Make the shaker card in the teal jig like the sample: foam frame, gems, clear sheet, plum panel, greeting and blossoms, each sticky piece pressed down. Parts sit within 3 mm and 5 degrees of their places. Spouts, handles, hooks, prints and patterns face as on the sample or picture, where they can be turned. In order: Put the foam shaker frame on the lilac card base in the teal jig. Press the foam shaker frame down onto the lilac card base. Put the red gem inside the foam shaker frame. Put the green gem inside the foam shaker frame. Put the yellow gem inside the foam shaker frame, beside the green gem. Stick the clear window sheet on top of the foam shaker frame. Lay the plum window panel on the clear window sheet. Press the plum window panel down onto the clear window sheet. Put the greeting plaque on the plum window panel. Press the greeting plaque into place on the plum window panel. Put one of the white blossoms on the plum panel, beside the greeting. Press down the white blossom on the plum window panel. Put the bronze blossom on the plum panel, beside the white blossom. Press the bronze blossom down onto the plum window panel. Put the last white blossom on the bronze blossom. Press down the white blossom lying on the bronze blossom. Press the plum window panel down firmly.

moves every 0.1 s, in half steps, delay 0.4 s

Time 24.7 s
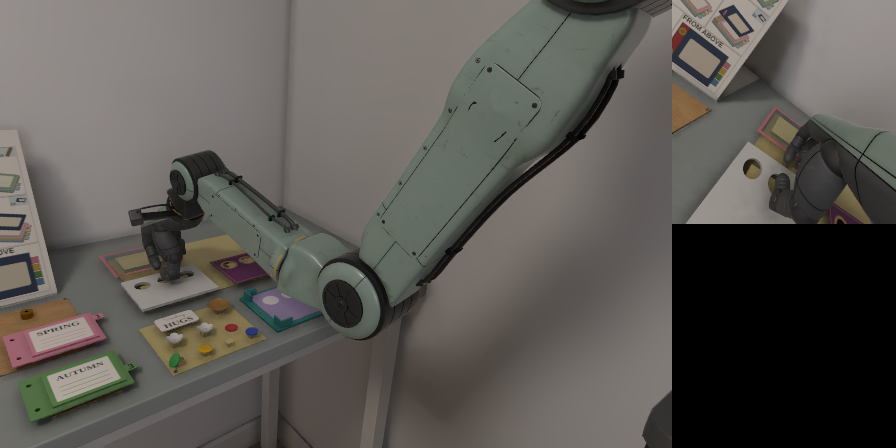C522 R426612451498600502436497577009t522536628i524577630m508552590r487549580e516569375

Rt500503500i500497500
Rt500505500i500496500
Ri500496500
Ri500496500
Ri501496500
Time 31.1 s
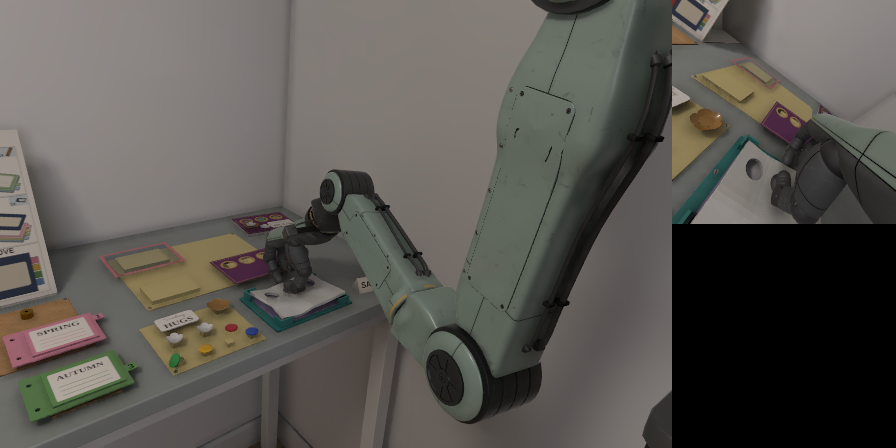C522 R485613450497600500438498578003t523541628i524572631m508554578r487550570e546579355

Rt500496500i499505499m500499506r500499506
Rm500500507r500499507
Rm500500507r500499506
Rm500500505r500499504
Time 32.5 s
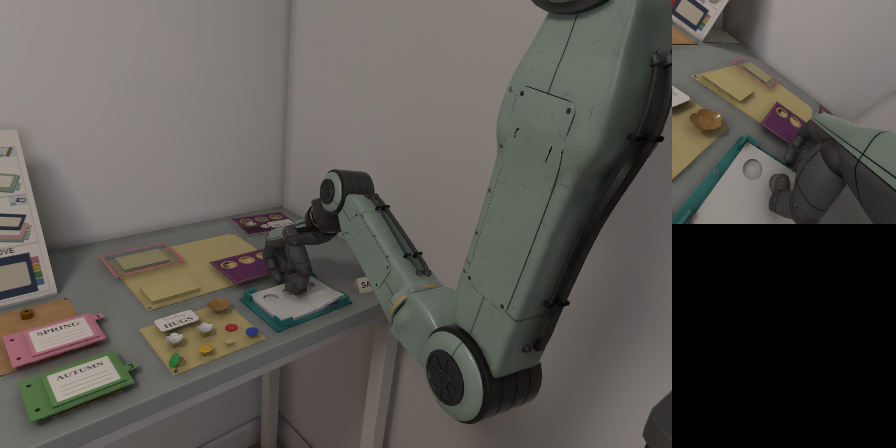C522 R485613450497600500438498578010t522536628i524578630m508552589r487548580e546579355

R532502461
R523510472
R513516485500498497500
R505516494
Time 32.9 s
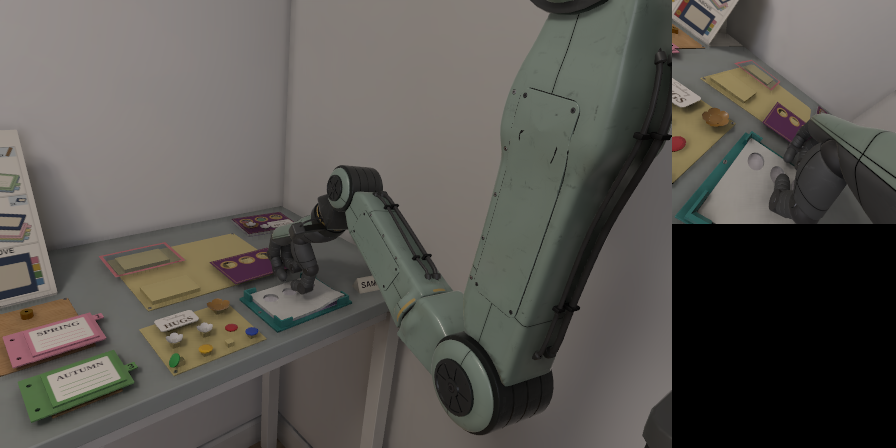C522 R489610444497600501437497578010t522536628i524578630m508552589r487548580e550580348

R501514498
R500510500
R500508500i500500501
Rt500500501
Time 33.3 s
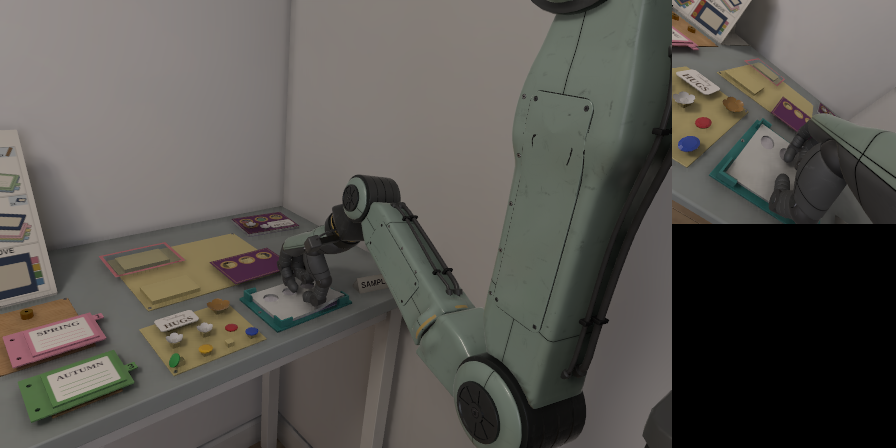C522 R494612438499600502435498576010t522536628i524578630m508552589r487548580e552580342

R500508500t500501500i500499500
Rt500503499i500497499m500500497r500500497
Rt500504499m500500496r500500496
Ri500498500
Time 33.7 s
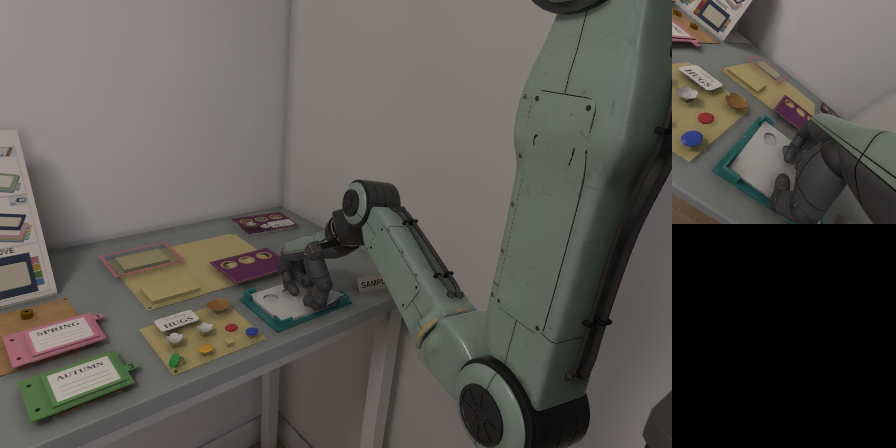C522 R494613439498600502435497576010t522536628i524577630m508552589r487548580e552580342

Rt500501501m500500496r500500497
Rt500499501m500500496r500500497
Ri500501501m500500496r500501497
Rt500497501m500500499
R500506500m500500501r500501500
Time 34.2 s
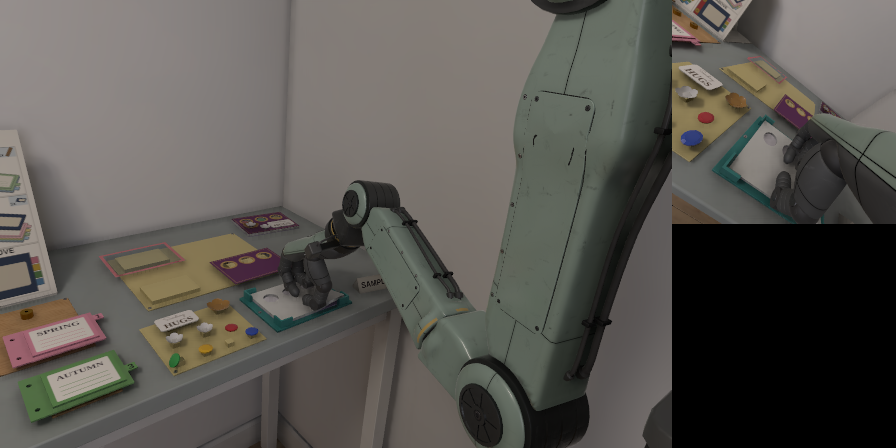C522 R494613439499600502435498576005t522540627i524574628m508552586r487548576e552580342

R500508500t500497502i499502502m500500503r500500502
R500510500m500500503r500500503
R501512498m500500503r500499503
hold
Rt500497502m500500502r500500502
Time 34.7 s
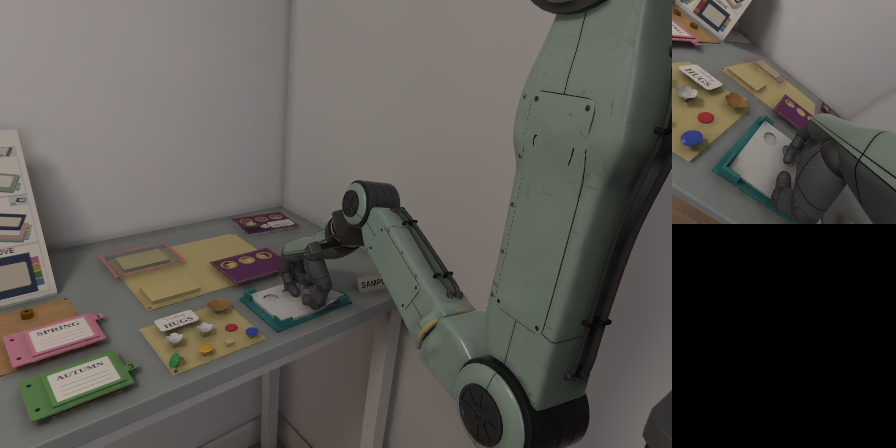C522 R494613439498600502435497576005t522539627i524574628m508552583r487550573e552580342

hold
Rm500500502r500500501
Ri499503502
hold
Rr500500501
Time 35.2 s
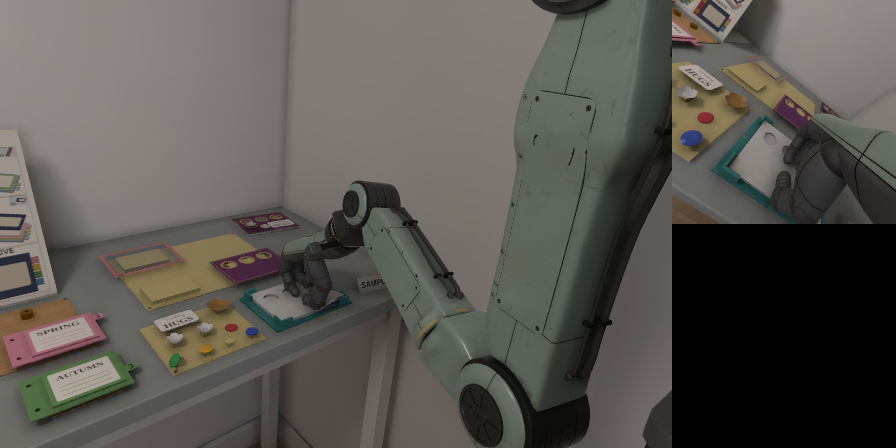C522 R494613439498600502435497576005t522539627i524574629m508552587r487549577e552580342

R498508499498502499500
R497494497500508500500t500496502m500500501
R490480490500514500500t500496502i499504502r500500501
R472474477500526500500t500497501m500500502
R458476466498538499500
R455486460500544500500t500499500i500501500r500500501
R454494462500544500500
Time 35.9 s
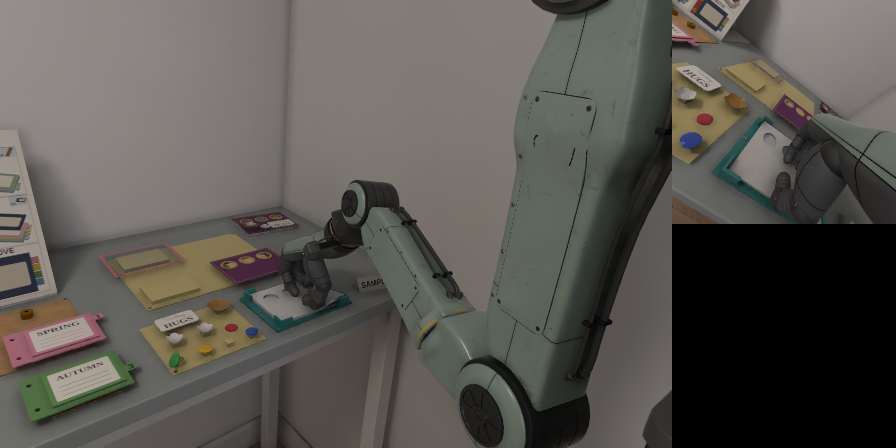C522 R493612438498600502439497579009t522536628i523576630m508552588r487549578e553580341

R454498462500544500500
R450500460500546500500
R447500457500546500500
R447502457500546500500
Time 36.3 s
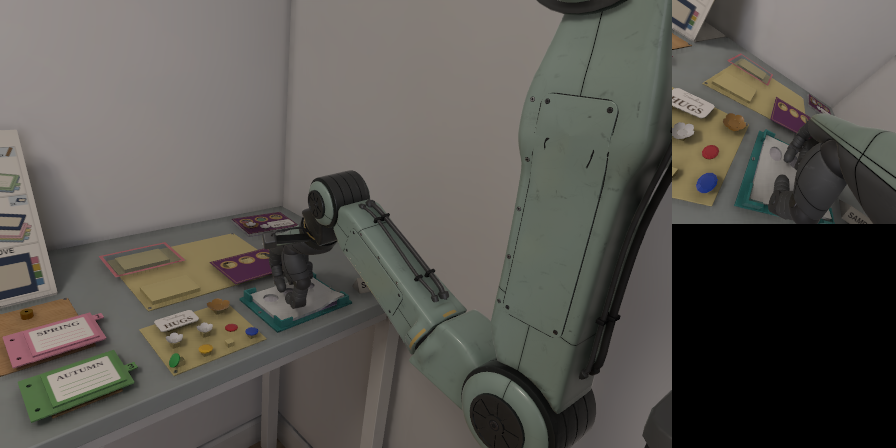C522 R485608430499600502464498593012t522534629i523578631m508552590r487549579e554580342

R450504460497548500500
R460508467497542500500
R477518481498528499500
R491522492498514499500
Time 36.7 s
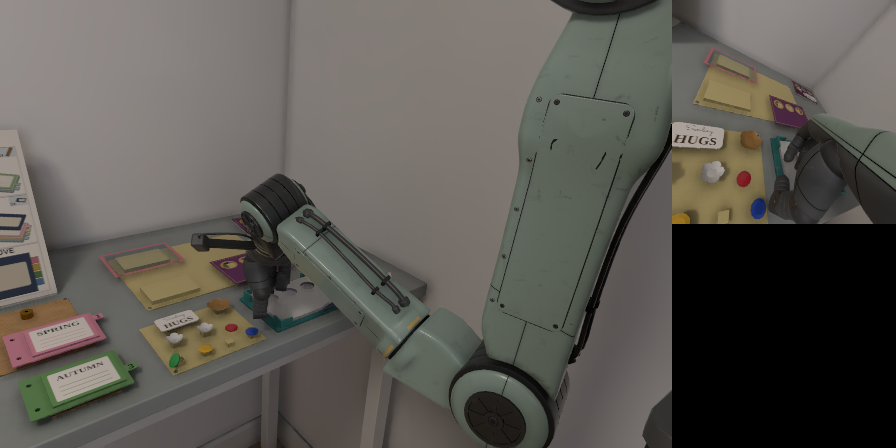C522 R474608421500600503498497600012t522534629i523579631m508552590r487549580e547580348

hold
hold
hold
hold
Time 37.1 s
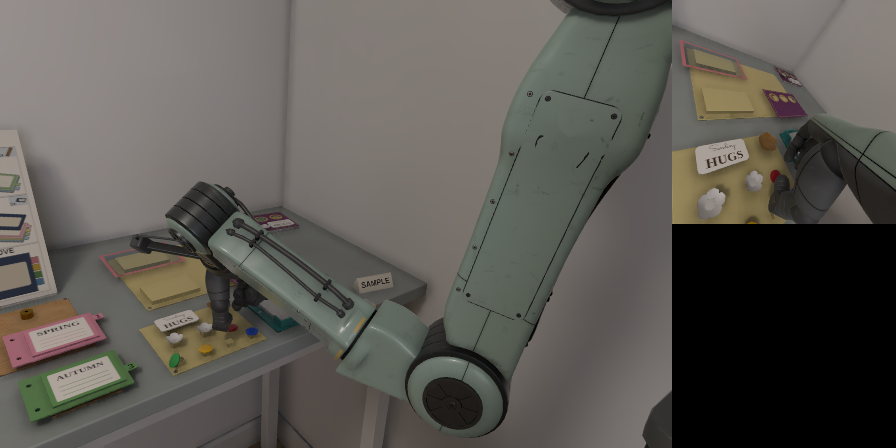C522 R467611415501600503525497597012t522534629i523579631m508552590r487549580e538579351

R503504500500510500500
R504508498500518500500
R504510498500512500500
R500512500
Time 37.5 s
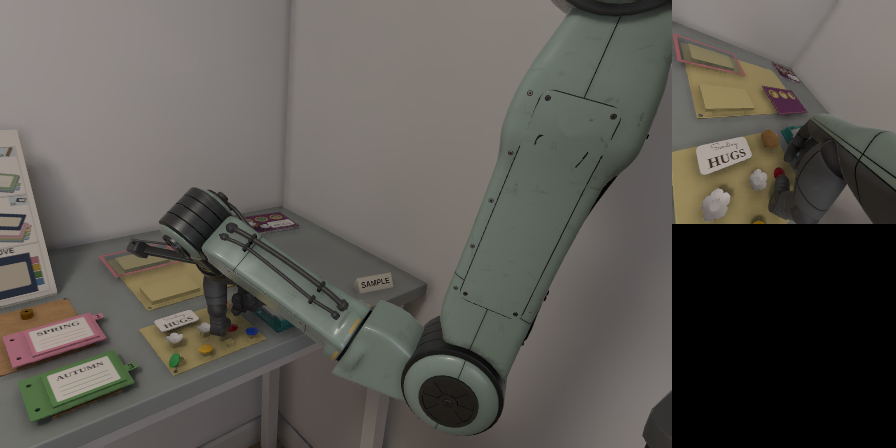C522 R466612415501600502525497597012t522534629i523579631m508552590r487549580e538579351

R500510500
R500506500
R500504500
hold
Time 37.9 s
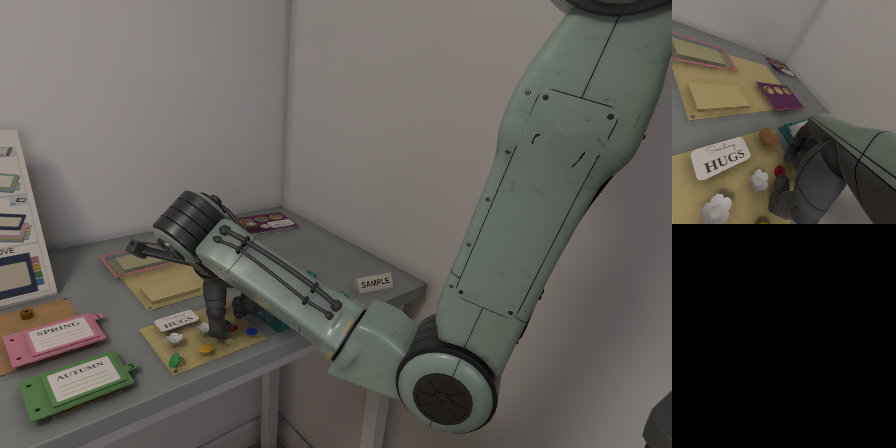C522 R467613415501600502534497594012t522534629i523579631m508552590r487549580e537579352

hold
Rt500502500i500498500
Rt500505500i500495500
hold
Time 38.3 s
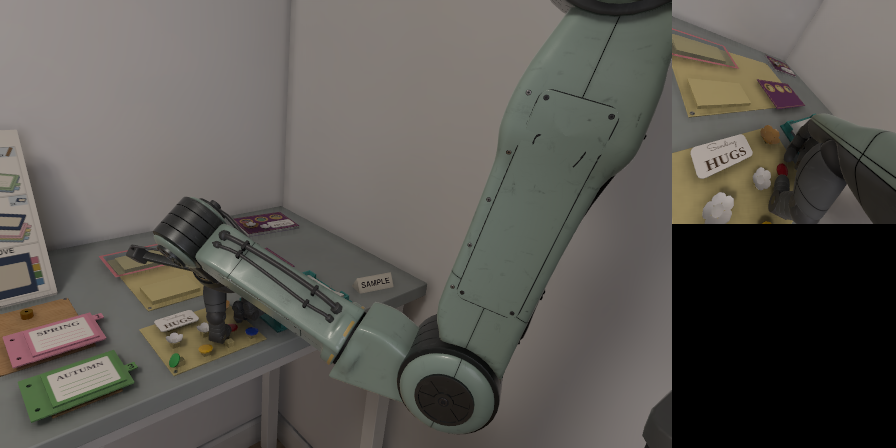C522 R467615415501600502534497594012t522534629i523579631m508552590r487549580e537579352

Ri501495500
Ri501495500
Rt500501500i501495500
Rt500498499i500499499
Rt501501498i500498498m500500498r500500499
Rt501504497i501497497m500499496r500500496
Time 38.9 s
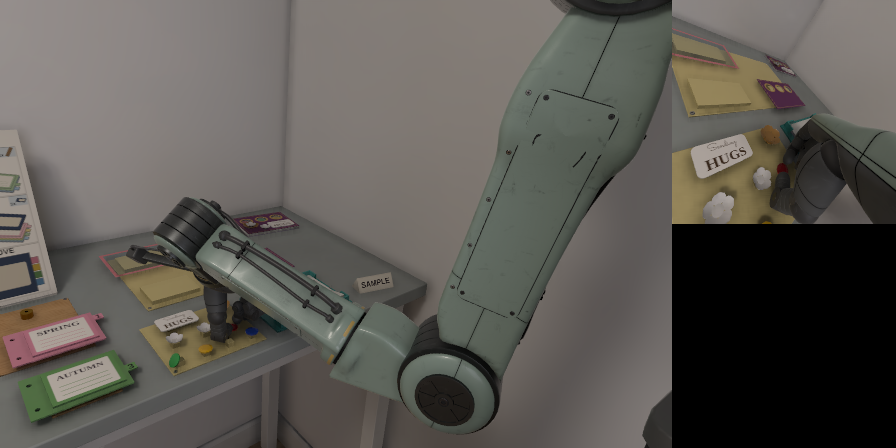C522 R467615415501600502534497594005t522539629i524573631m508552590r487549580e537579352

Ri501496498
Rt500506498i501495498m500500496r500500496
Rm500500496r500500497
Rm500500496r500500497
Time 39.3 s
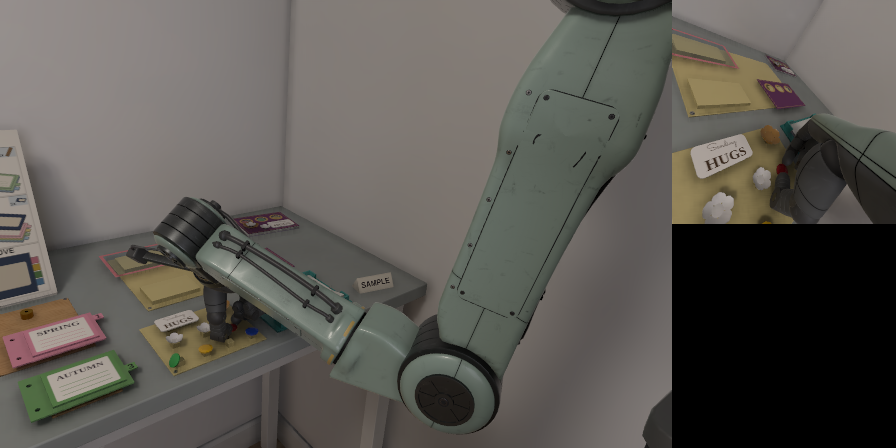C522 R467615415501600502534497594005t522538628i524571630m508552589r487549579e537579352

Ri501494498m500500496r500500497
Rm500500496r500501497
R502496501
R502482504m500500497r500501497
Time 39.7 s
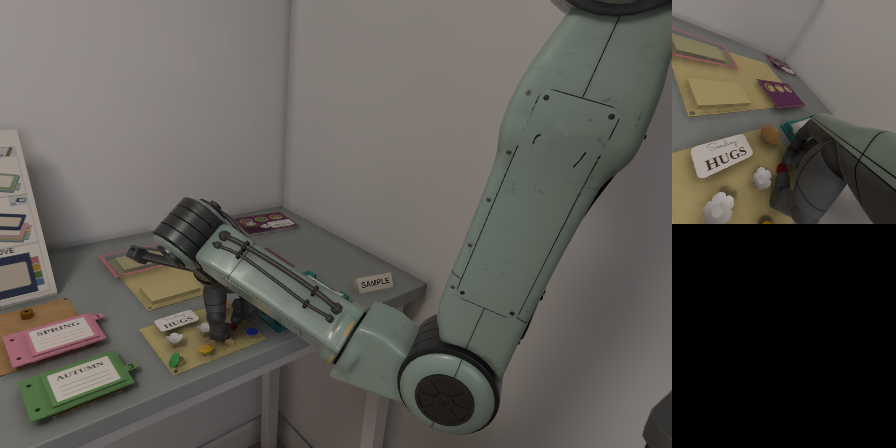C522 R467615415501600502533497594004t522538628i524572630m508552583r487549574e537579352

R507468511
R519466531m500501498r500501497
R532474552
R539486566
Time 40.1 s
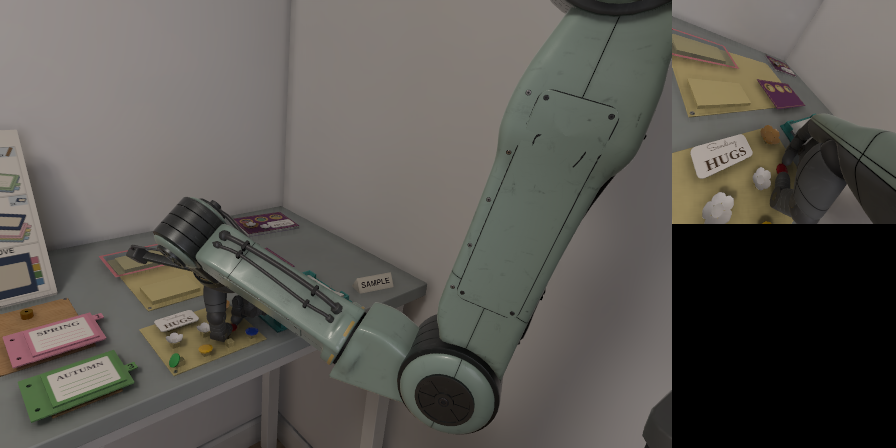C522 R467614415501600502534497594004t522538628i525571631m508552579r487550571e537579352

R540494569m500502499r500501499
R536500563
R531504554
R521512535
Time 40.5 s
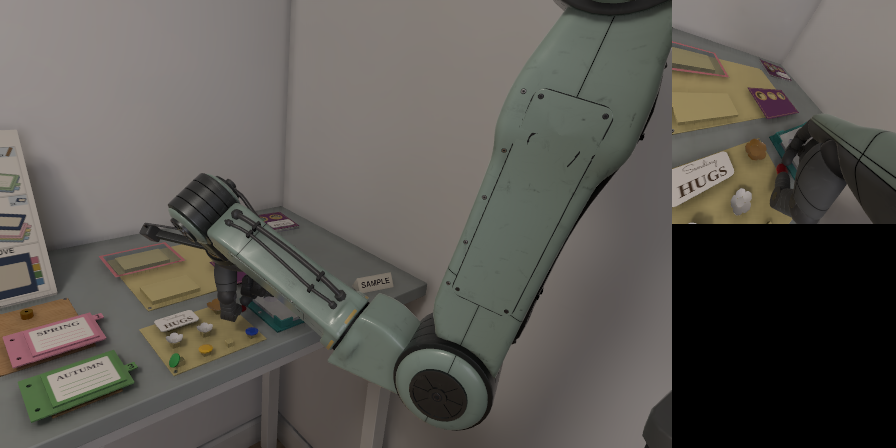C522 R472608423501600502533498594005t522538628i525571631m508553577r487551568e537579354

R512518517
R503514505
hold
hold
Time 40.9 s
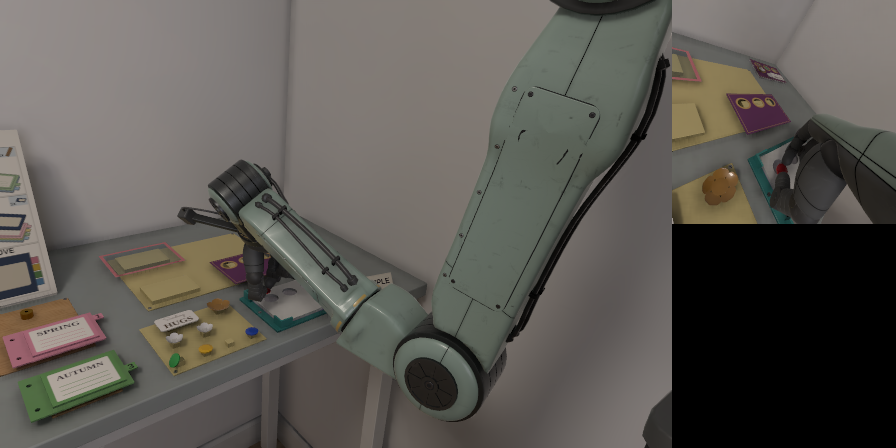C522 R480608437501600502533498594006t522538628i525571631m508554576r487552567e538579356

hold
R500506500
R500512500
R500514500
